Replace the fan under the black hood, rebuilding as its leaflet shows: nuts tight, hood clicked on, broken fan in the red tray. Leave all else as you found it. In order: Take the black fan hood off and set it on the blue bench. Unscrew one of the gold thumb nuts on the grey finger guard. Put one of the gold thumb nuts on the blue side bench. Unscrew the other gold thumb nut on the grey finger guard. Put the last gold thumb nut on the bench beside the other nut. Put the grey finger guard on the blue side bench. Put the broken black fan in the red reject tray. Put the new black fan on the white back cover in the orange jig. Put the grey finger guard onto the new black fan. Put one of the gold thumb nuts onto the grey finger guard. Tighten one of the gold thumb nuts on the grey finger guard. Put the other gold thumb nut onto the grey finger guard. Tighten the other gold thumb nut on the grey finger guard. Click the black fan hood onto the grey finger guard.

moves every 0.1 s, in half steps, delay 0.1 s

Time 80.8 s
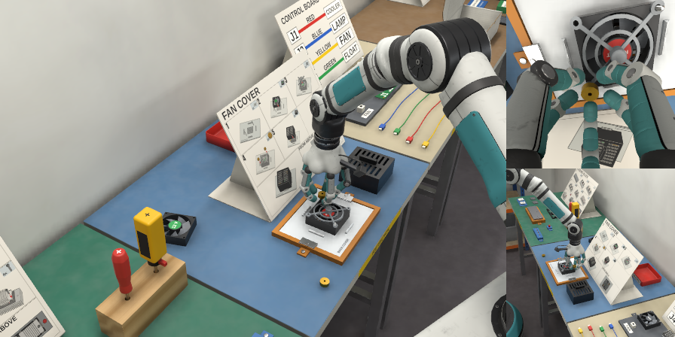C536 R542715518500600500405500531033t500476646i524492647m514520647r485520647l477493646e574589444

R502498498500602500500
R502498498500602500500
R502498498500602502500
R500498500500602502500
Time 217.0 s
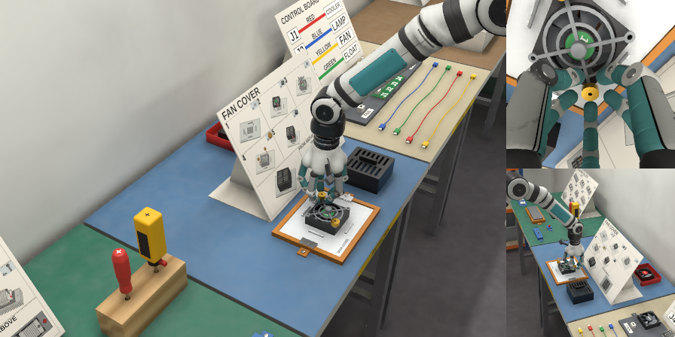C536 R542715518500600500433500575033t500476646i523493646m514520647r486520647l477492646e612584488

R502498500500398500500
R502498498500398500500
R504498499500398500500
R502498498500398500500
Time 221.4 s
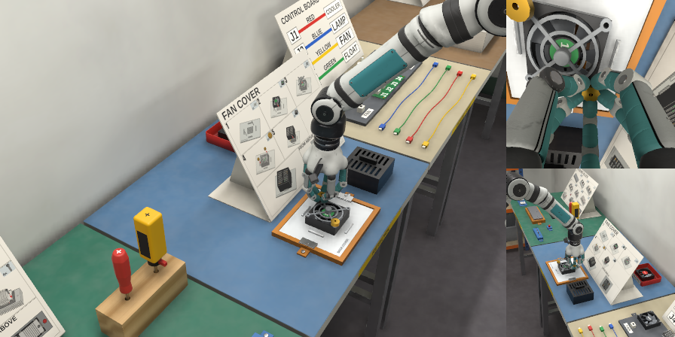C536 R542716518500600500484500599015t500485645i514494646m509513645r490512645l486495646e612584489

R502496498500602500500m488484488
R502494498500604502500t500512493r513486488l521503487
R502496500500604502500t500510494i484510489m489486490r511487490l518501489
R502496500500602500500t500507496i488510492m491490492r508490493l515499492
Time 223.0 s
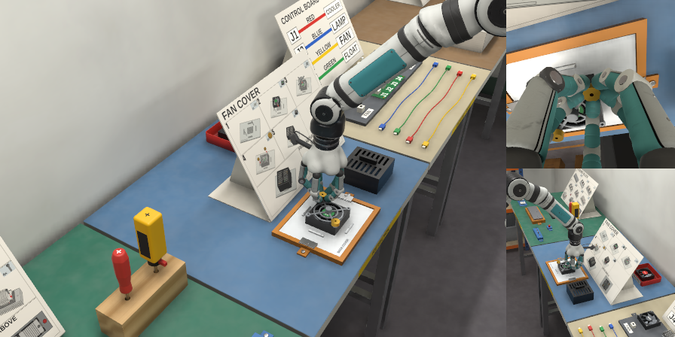C536 R542715518500600500599500484018t500484645i516495647m513513646r492516647l485494646e612584489

R504496499500464500500t500499500i501500499r499500499
R502496498500426500500t500499499i501500499m500501499r499501499l499500499
R502498500500404500500t500495500i505498500m502504500r497504500l495499500
R502498500500398500500t500494501i507497500m502505500r496504500l492498500
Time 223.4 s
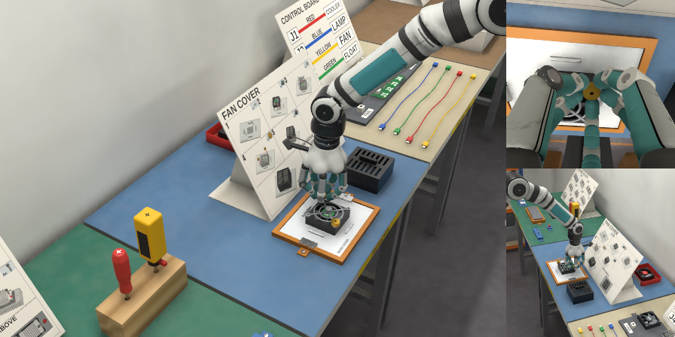C536 R542715518500600500597500523020t500483645i518495646m513514646r491516646l484494645e612584489

R502498500500396500500t500494501i505498500m502505501r496503501l494499501
R502498498500396500500t500497501
R504498499500396500500
R504498499500398500500m500501500r499500500
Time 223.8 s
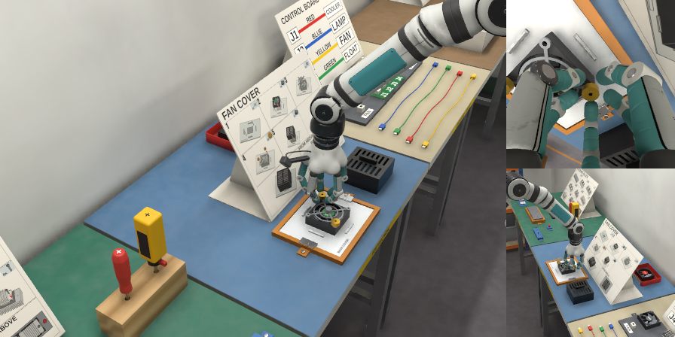C536 R542715518500600500552500586031t500476646i523493646m515519646r487520646l478493646e612584489

R502496500500398500500t500499500
R502498500500396500500i500500501l499500501
R502498500500396502500
R504498499500398500500
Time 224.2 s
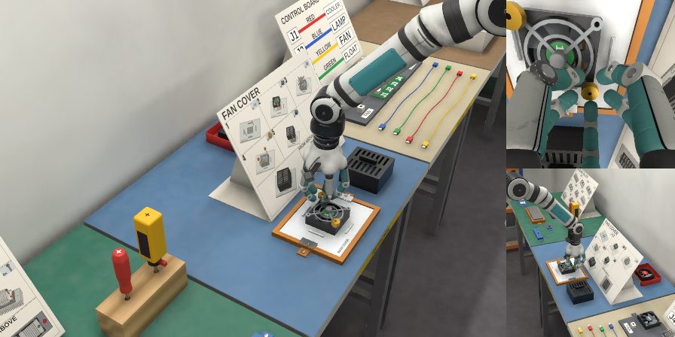C536 R542715518500600500475500597032t500476646i523492647m515519646r486519646l477493647e612584489

R502496500500398500500
R502498500500396500500
R502498500500402500500
R502498498500436500500
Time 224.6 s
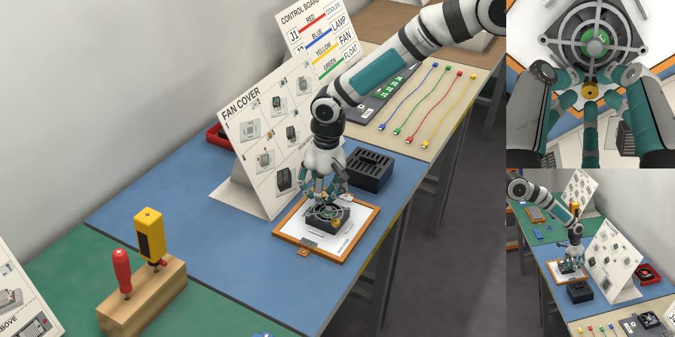C536 R542715518500600500410500543033t500475646i523493647m515519646r486519646l477493647e612584489

hold
hold
hold
R504498501t500503500i496501499m498498500r501498500l504501499
R504500501500504500500t500506500i494502499m496495500r504495500l507502499
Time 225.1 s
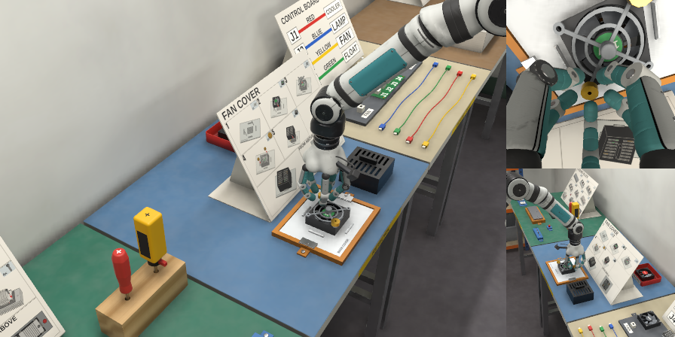C536 R542715518500600500406500534032t500476646i523493647m515519646r486519646l477493647e612584489

R504500501500510500500t500509500i495502500m494493500r505492500l505502500
R502500498500518500500t500505500i496501500m497496500r503496500l504501500
R502498498500550502500t500505500i496501500m497496500r503496500l504501500
R502498500500586502500t500501499i499500499m499499499r501499499l501500499
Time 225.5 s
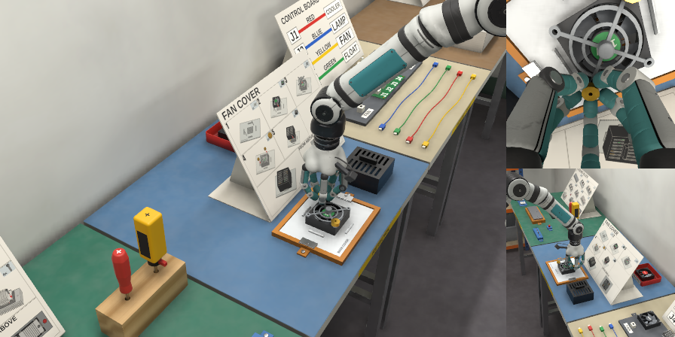C536 R542716518500600500411500546019t500483647i517494646m510514647r490514647l483494647e612584489

R504498501500602500500t500506497i493503496m495493496r506491495l508503496
R502498500500604500500t500511493i485506490m489486489r510485489l516505490
R502496498500602500500t500516491i480507487m485482485r512481486l521506487
R498496498500604502500i479509486m480483484r508481488l514503491
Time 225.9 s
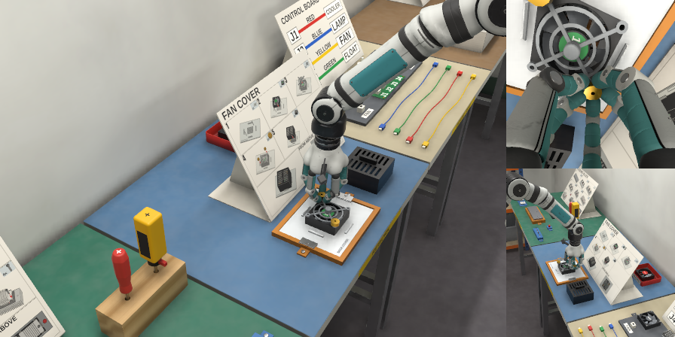C536 R543716518501600500467500594017t500483646i517493646m513512647r495513645l489497643e612584489

R492496498502606502500i477510486m482482485r508484488l513503491
R494496501502606502500t500513492i480512487r510486488
R498496502502606502500i485514489m483484486l517499489
R498496502500606502500i488516491m480487487r508482488l518495490
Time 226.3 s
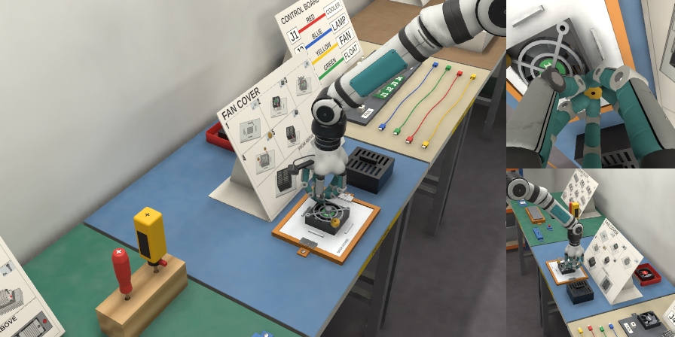C536 R543716518501600500553500585015t500486645i511487645m517508646r496513644l489503642e612584489

R497496503500604502500i489518491m478489487r506481488l517493491
R497496503502604502500
R499496504502606500500i489520490m477490487r505479487l517492491
R499496504500606500500
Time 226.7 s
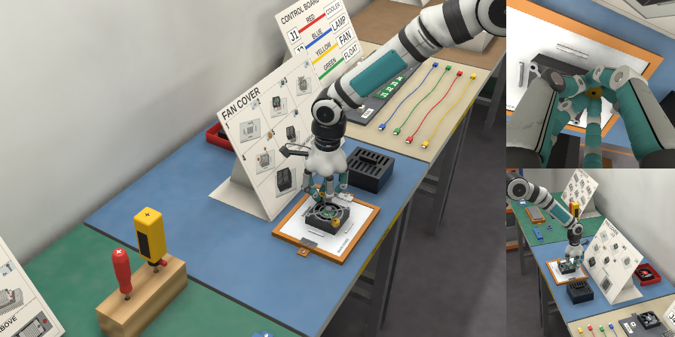C536 R542716517500600500598500522015t500486645i512487645m517509646r496513644l489503642e612584488

R501496504500590502500t499513492i490522490m476490487r504478487l517490491
R503496507502548502500t499513492i490523490m475490486r503478487
R505496507502514500500t499513492i490524490m474489485r504476485l517495489
Rt499512492m479484484r509484487l516499489
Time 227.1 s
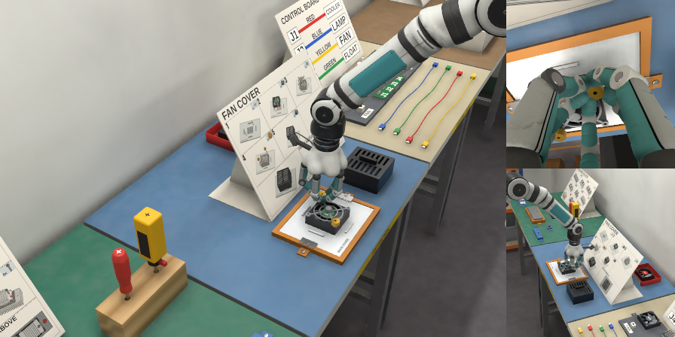C536 R542716517500600500598500482013t500486645i512487645m513513647r492507644l491496642e612584488

R505496507500502500500
Rt499512493i490524490m482482485r510484488l515501491
R507494508t499507496i493514494m488489492r506490493l509501495
Rt500501500i499503500m498498499r501498499l502500500
R507494508t500499500i501500500m500501500r499500500l500500499
Rl500500499
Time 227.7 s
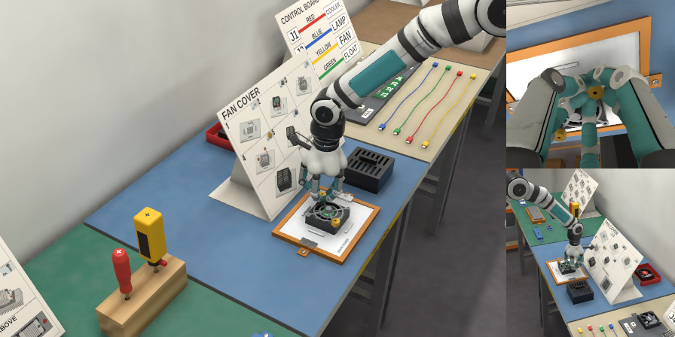C536 R542716517500600500598500482016t500485646i513486646m513514648r491509645l490496643e612584489

R505496505t500501499m500501500r500499499l501500499
Rt500501499i500500499m501501500r501500499
R503492503t500498498i503499499m503504500r500502498l500499498
R503478503t500494499i506501500m503505499r497507499l494497500
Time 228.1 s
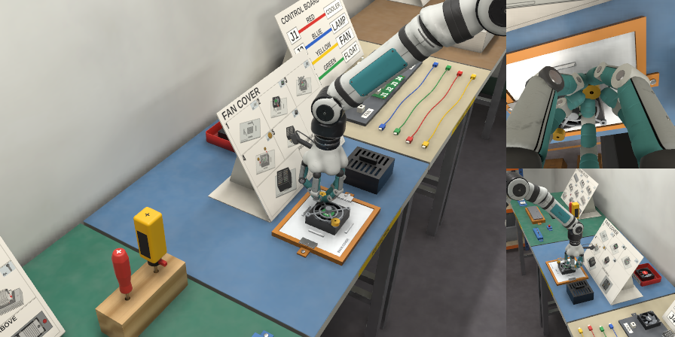C536 R542715518500600500598500481019t500483646i514486646m513515648r489510645l486496644e612584489

R503466503t500492500i507504501r496510501l491496501
R504466499t500495501i506505501m500502499r497508502l492497502
R502476498t500498501i504504501r499504502l496499502
R502488498t500500501i502503501m499500500
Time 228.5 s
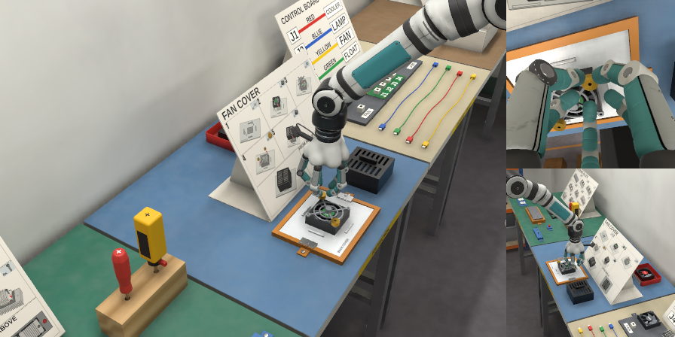C536 R542710518500600500598500481032t500476646i521489646m515520646r486518645l479492645e614581488

hold
Rl500500501
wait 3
R502498500
R502500500
hold
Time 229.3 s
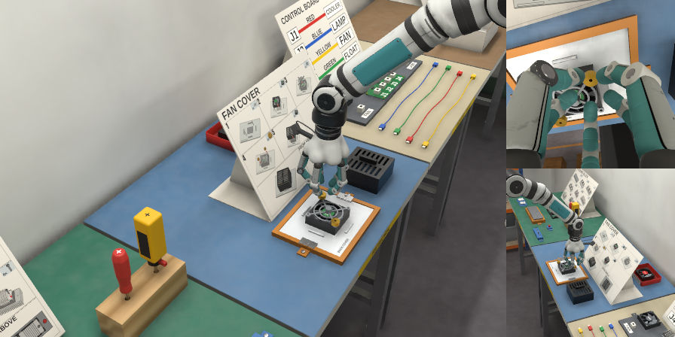C536 R542709518500600500598500481033t500476647i523492647m514520646r486519646l477492647e615580488

hold
Rl499500500
Rt500493503i509497503m504505503r496506503l490497503
Rt500474506i533490506m515521506r485521506l466490506
Rt500455504i567478496m528538504r472539504l433479496
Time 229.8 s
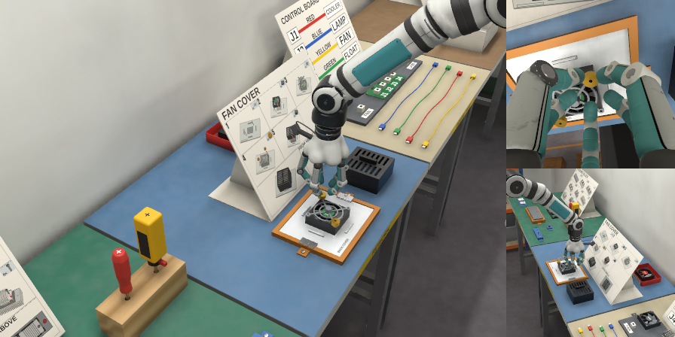C536 R542709518500600500598500481041t500471649i528491649m516523648r483523648l472490649e615580488

Rt500447498i568478487m531543498r468545498l431478486
Rt500462495i556482477m525534494r475534494l451484482
Rt500478494l477492488
Rr495507497l487496491
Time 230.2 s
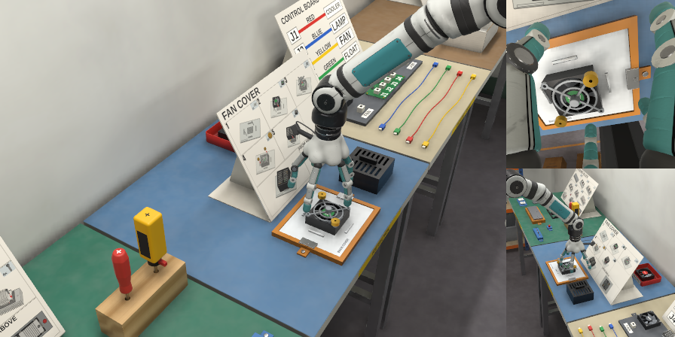C536 R542709518500600500598500481154t500415649i603466637m549568649r450569649l400468639e615580488

Ri506498495l491497493
Rt500503500m500500499r500500499l493498494
R507496504503496505500t500511500m497497500r502497500
R514494509508490512500t500513500m496494500r504494500
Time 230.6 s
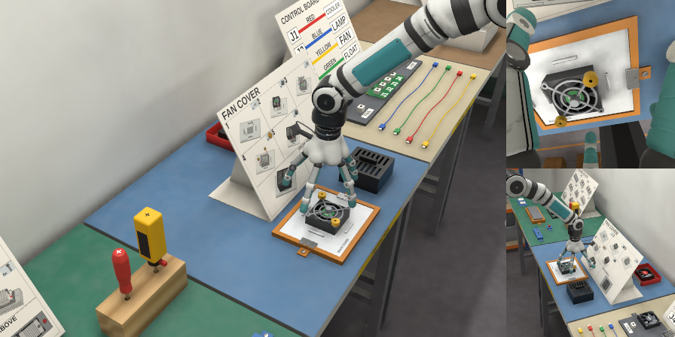C536 R542709518500600500598501482158t500412647i613463629m552572647r448572647l389464631e615580488

R518494512509486514500t500511500m494492500r506492500
R519494515511484515500t500507500m494492500r506491500
R519494515511484515500t500505500m494492500r506492500
R521494515511484515500t500504500m494492500r506492500
